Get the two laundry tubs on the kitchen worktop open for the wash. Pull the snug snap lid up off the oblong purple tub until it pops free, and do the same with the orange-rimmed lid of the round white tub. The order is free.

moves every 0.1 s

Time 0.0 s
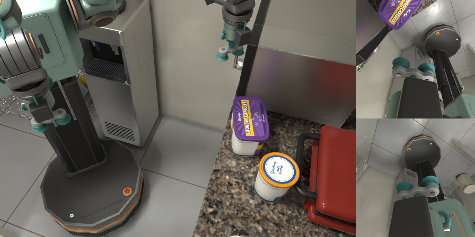C551 R431624348500600501410500456040e360553356 L532624404500600501410501456040e460549410

hold
R500502500 L500502500
R500506500e500506500 L500506500e500506500
R500512500e500512501 L500511500e500512501
R500517500e500518501 L500517500e500518501
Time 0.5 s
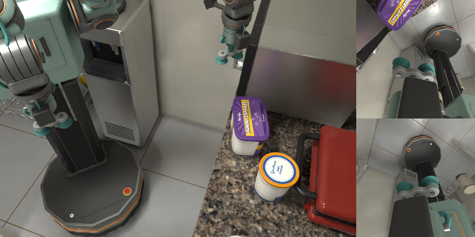C551 R431628348500600501410500456040e360556356 L532628404500600501410501456040e461552410

R500521500e500521499 L500522500e500521499
R500526500e500523497 L500526500e501523497
R500524500e500522498 L500524500e500522498
R499522500e500521499 L499522500e500521499
R499519500e499520500 L499519500e499520500
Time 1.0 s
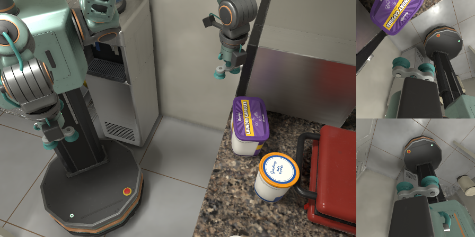C551 R431641348500600501410500456040e360568355 L532641404500600501410501456040e461564409

R499519500e500520500 L500519500e500520501
R500520500e500520500 L500520500e500520501
R500521500e500520500 L500521500e500520500
R500520500e500520501 L500519500e500520500
R500519500e500520501 L500519500e500520500
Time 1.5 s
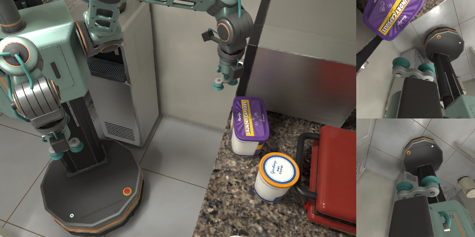C551 R431652348500600501410500456040e360579355 L533652404500600501410501456040e461575409

R500519501e500520500 L499519501e500520500
R500520501e500521500 L499521501e500520500
R500521500e500521500 L500521500e500521500
R500521499e500521500 L500521499e500521500
R500520500e500520500 L500520500e500520500
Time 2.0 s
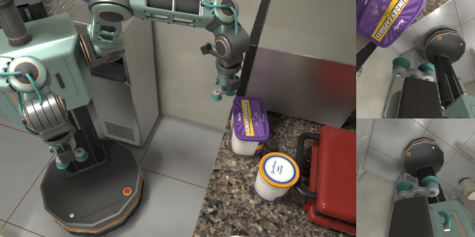C551 R431664348500600501410500456040e360591355 L532663404500600501410501456040e461586409

R499518500e500519500 L500518500e500519500
R499515500e499518502 L500515500e499518502
R500510500e499514504 L500510500e499515503
hold
hold
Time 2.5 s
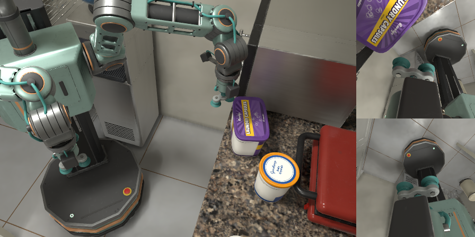C551 R431669348500600501410500456040e359599356 L533669404500600501410501456040e460594410

hold
L499501500
R500501500
L501501501500499500500
L509501502500496500500
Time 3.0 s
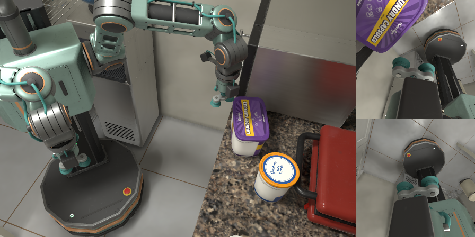C551 R431669348500600501410500456040e360598356 L533669404500600501411501455040e461594410

L519501504500492500500
L529503506499487500500
L535504508499485500460
L532503507500487500500
L523502505500490500500
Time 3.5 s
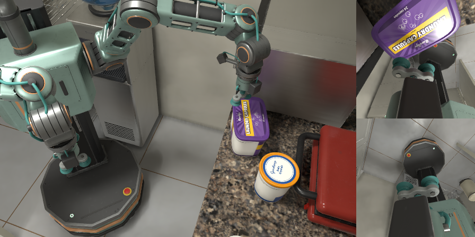C551 R431669348500600500410500456040e360598356 L549671408499600500424500436040e475596417

L512500502499494500500
hold
L499500500500499499500
hold
hold
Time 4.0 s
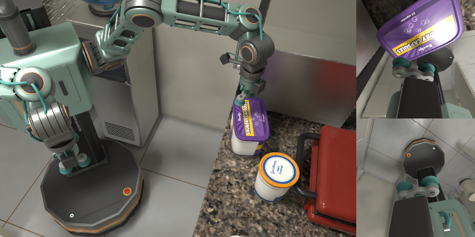C551 R431669348500600501410500456040e360598356 L550671408500600500426500432000e478597419

hold
L503506497500501500500
L507513493
L512520488500501500500
L515524486500501500500
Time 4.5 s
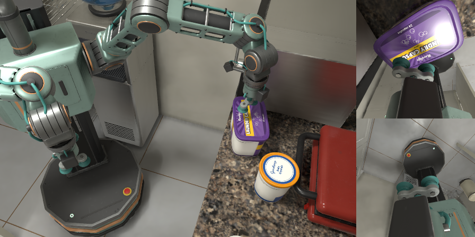C551 R430669348500600501410500456040e360598356 L554677404500600500425500434000e481600418

L512523490
L506517495
L502510498
L500505499
L499504500
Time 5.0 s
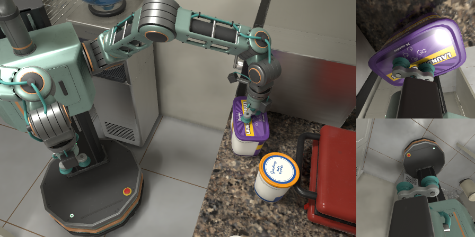C551 R430669348500600501410500456040e360598356 L557684402500600500425500434000e486605415

L500504500
L500504500
L500503500
L500505500
hold
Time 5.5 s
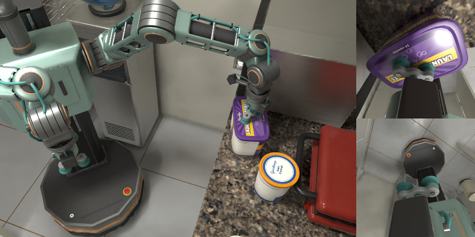C551 R430669348500600501410500456040e360598356 L557686402500600500425500434000e486606414

L500502500
L500498500
L500493500
L500490501
L500493501
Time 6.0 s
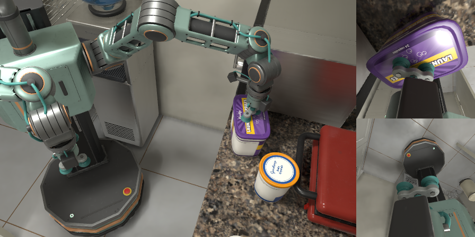C551 R431669348500600501410500456040e360598356 L557683402500600500425500434000e486605416

hold
hold
hold
hold
Le499495507
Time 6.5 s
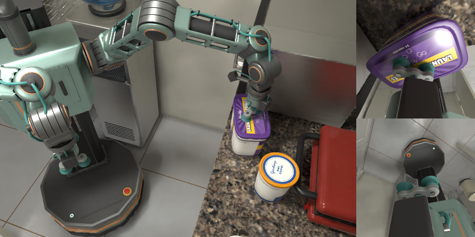C551 R430669348500600501410500456040e360598356 L557683402500600500425500434000e486604416

Le499489516
L500500500500501500500e499487521
Le500488521
Le501490520
Le503492520
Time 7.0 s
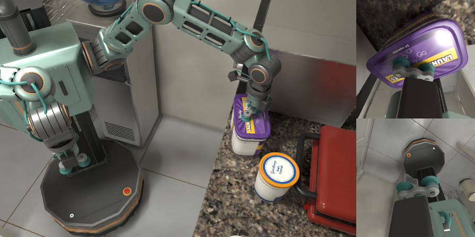C551 R430669348500600501410500456040e360598356 L557683402499600499425499434000e486599427

Le504495520
L501500500501500499500e506497520
Le508499519
Le510501518
Le511504516
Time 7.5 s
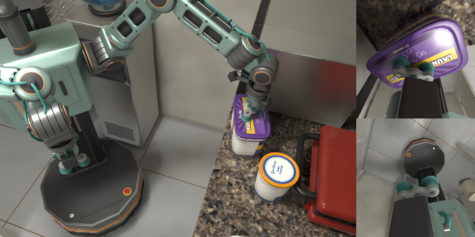C551 R430669348500600501410500456040e360598356 L557683402500600500425500434000e490597438

Le512506516
Le514508515
Le515510514
L501500500e515512512
Le516513510
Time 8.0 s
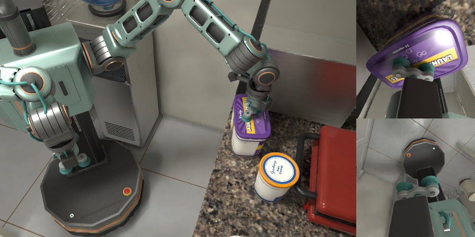C551 R430669348500600501410500456040e360599356 L557683402500600499425500434000e498602446

L501498500e515513509
L500487500e505505503
L500474500
L499460500
L499451500
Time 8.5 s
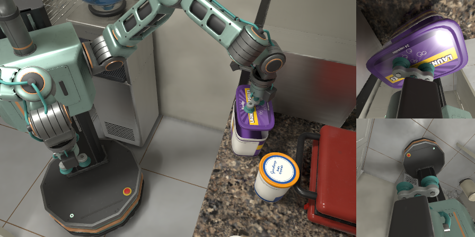C551 R431669348500600501410500456040e360598356 L557669402500600499425499434000e498602446

L500448500
L501448501
L502449502
L503450505
L506457514
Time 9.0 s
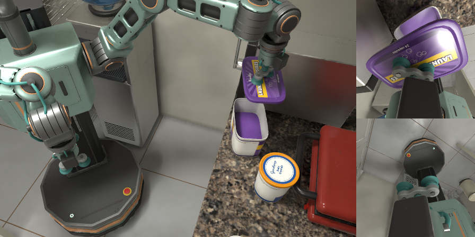C551 R430669348500600501410500456040e360598356 L558641403500600499425500434000e486596433

L509468524
L513482532
L516494535
L516501535
L515502534
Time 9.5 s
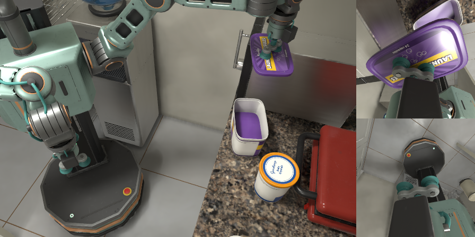C551 R431669348500600501410500456040e360598356 L565634421500600499425499434000e487595436

L514502534
L514502534
L515502535
L515503535e512507510
L515503534
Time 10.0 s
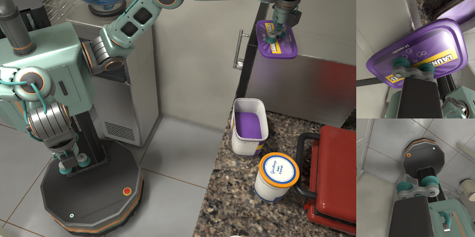C551 R430669348500600501410500456040e360598356 L572635440500600499425500434000e492598443

R500500500 L514502534
L514502534
L514502535
L515503534
L515503533
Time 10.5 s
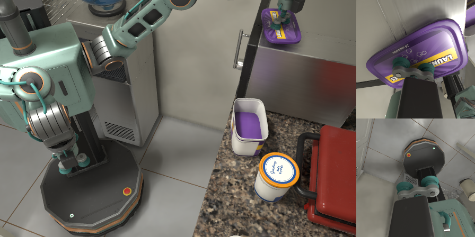C551 R430669348500600501410500456040e359598356 L580636459500600500425500434000e500603451

L512506528
L509509522
L505511513
L501511503500500500530
L500507499
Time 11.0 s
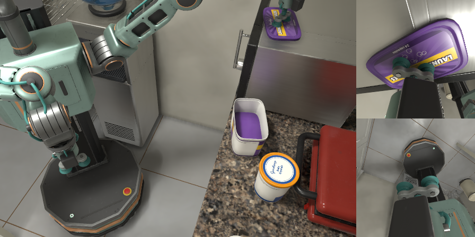C551 R430669348500600501410500456040e359598356 L583641467500600500425500434000e503607456

hold
hold
hold
hold
hold
hold
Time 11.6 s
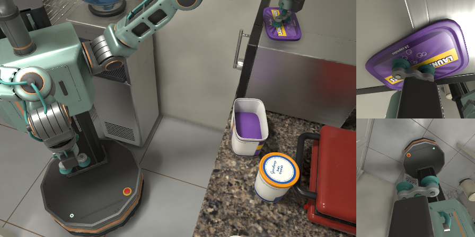C551 R430669348500600501410500456040e360598356 L583641467500600500425500434040e503606456

Le496496504
Le493492508
Le493492509
Le494493508
Le495495508
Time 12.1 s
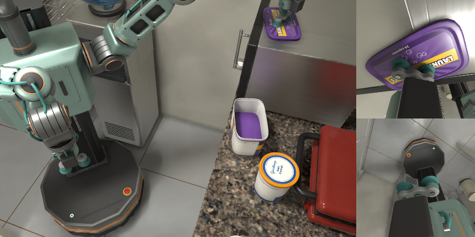C551 R430669348500600501410500456040e360598356 L583641467500600500425500434040e501603459

R504498499500501498500 L500495500
R511494498500502495500 L500484500
R517494497501503492500 L499479492500499500500
R520499496502504487500 L496482477500497500500
R520503495502505484500 L494488462500494500500
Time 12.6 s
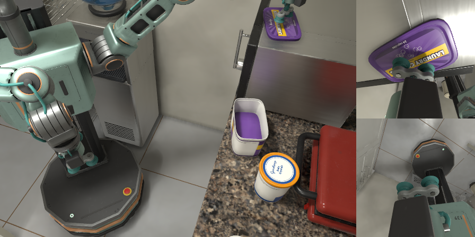C551 R437668348512599502409512460040e358601352 L583634463500600500426500432040e501603458

R520504495502506482500 L492493452499492500500
R523505495502506481500 L492498450499492499500
R527506496502506482500 L493500452500493499500
R532507496501506482500 L494501451499492500500
R533509495501506482500 L494501450499492500500
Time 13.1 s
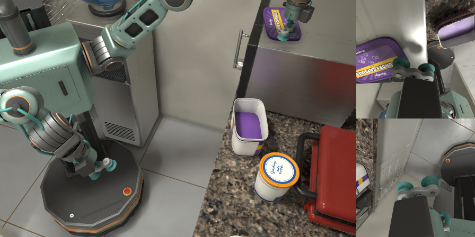C551 R451671345543590502414542471040e354610341 L579633436501600499437500422040e497601446

R533509494502506482500 L493501450499492500500
R531508494502506481500 L492502451499492500500
R532508495502506481500e505528483 L492506451499492500500
R532509495502506482500 L493511453499492500500e499507480
R532510495501506482500 L494517455499492500500
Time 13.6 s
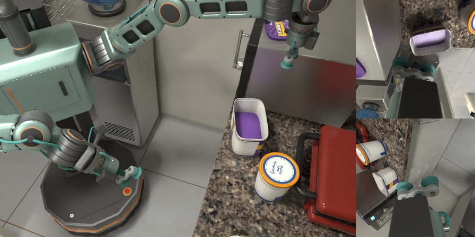C551 R469675342570571498430569482040e358623333 L575636409501600499450500413040e497605432

R531509495501506481500 L494522457499492500500
R528509496502506481500 L494525459499492499500
R526510496502506482500 L494527458499492499500
R526512495501506482500 L493527458499492500500
R527515495501506482500 L494527459499492500500
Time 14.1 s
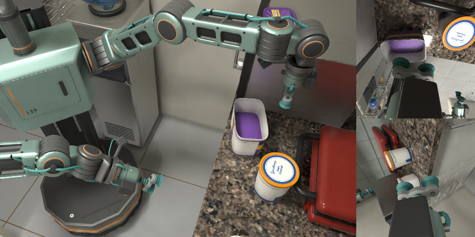C551 R485681339589545491455589492040e364639328 L572650385502600498464499407040e497612421

R528519495501506481500 L495527459499492500500
R528522495502506481500 L494527459499493500500
R526525494502507482500 L494527459499493500500
R524527495501507482500 L494527459499492499500
R521525496501506483460 L495525463499492499460
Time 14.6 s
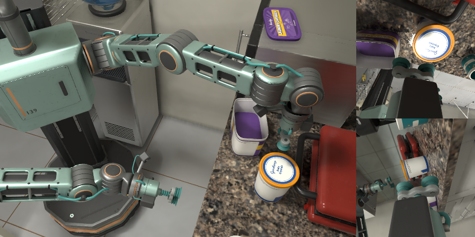C551 R500693336597514480485599499040e374662329 L569665363503600498479498402040e498627407

R516520497501504486500 L496520471499494500500
R510514499500503490500 L497513481499497500500
L498505492
hold
L499498500500500500500
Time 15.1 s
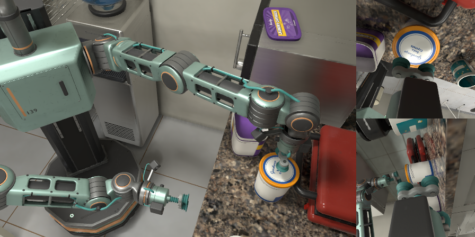C551 R504698335597500476500600500000e380673334 L568671354503600497484498401000e499637402

hold
hold
hold
hold
hold
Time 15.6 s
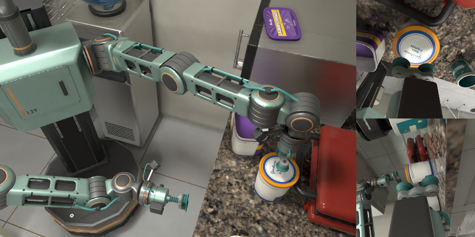C551 R504699335597500476500600500000e380673334 L568671354503600498484498401000e500638402

hold
L502510499499500499500e500502498
L504520499498500498500e499502498
L504526499498500498500
L504526499499500498500
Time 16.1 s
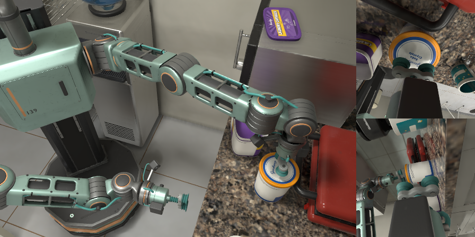C551 R504699335597500476500600500000e380673334 L569677353505600496485496401000e499638401

L502522499
L500516500
L500508500
L500507500500500500500
L500501498
